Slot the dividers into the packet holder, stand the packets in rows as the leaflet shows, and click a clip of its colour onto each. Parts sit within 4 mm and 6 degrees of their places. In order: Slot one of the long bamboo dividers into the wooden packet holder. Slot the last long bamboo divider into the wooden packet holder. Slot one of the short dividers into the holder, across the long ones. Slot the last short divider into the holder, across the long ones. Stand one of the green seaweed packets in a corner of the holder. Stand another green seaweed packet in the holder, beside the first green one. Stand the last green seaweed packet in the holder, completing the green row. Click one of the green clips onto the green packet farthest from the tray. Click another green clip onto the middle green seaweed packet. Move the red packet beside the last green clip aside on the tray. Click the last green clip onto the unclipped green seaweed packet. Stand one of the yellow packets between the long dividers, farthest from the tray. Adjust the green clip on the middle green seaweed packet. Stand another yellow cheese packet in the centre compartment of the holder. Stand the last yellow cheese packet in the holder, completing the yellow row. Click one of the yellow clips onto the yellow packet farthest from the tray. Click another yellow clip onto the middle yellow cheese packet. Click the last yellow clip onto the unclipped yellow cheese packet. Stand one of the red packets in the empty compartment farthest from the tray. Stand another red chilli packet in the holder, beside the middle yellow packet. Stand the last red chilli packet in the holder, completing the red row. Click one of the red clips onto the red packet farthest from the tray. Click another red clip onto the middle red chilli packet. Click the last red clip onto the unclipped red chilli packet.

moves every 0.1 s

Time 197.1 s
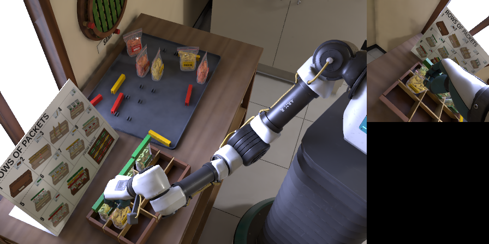C555 R452776368498600500404498528000t517546622i521559623m503555621r490540566l479539559e548739399

R502502500
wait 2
Rt499503499i500493498m500496499
Rt500501499i500498499m500499499
Rt500499500i500501500m500501500
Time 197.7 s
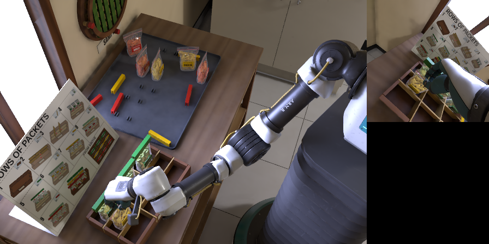C555 R452776368497600500404497528000t517544623i521559623m503555621r490540566l479539559e548740399

Rt500499499i500504500m500504500
Rt500497500i500506501m499505501
Rt499481501i501514502m501515503
Rt498481502i502511502m502512504
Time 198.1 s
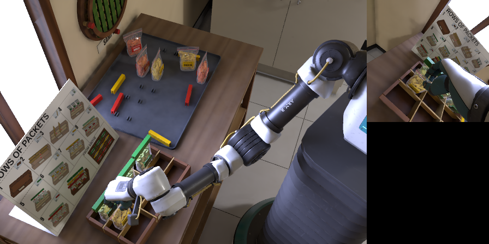C555 R453777368498600500404498529011t517538623i521567624m503562622r490540566l479539559e548740400

Ri502505501m502507503
Ri502498500m502501501
Rm501500500
Rt500499500m501501500
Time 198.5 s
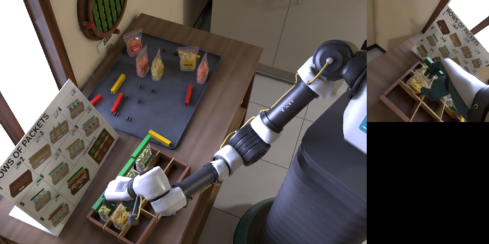C555 R453777368498600500404498528032t515524624i524570625m506570625r490540566l479539559e548740400

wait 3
R501496500
R501485500
R501472502
R502464513504502501500
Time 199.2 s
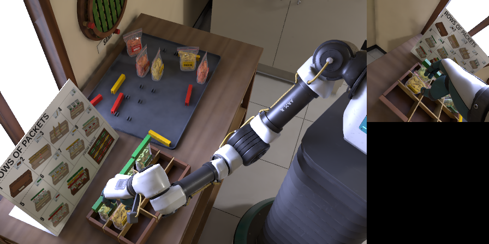C555 R452773368497600500404498529032t515523624i524570625m506571625r490540566l479539559e547739400

R503463527508504501500
R503469542511506501500
R503477550513507501500
R503485552514507500500
